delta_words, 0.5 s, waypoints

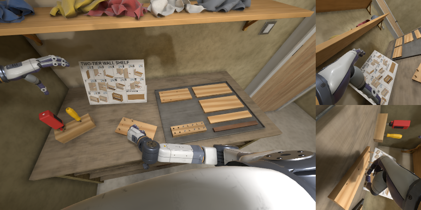R -113 614 293, 11 61 79, -99 0 14, 0, tips 17 35 106, 19 53 108, 7 43 68, -10 41 60, -22 40 55. L -427 317 386, 40 84 36, -63 54 -57, 96, tips 15 31 112, 21 -124 112, 4 -124 113, -13 -125 109, -29 -121 88. Base. Head -14 52. Camera 664, 0 79 61, 100 0 0

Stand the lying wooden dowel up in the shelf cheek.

R right 2 up 2 away 3 tipnear 21 cw 1 tipleft 11t500502499i500497499m500500500r500500500l500500500 L right 0t500500500m500499499l500500500 B500500500 E501500
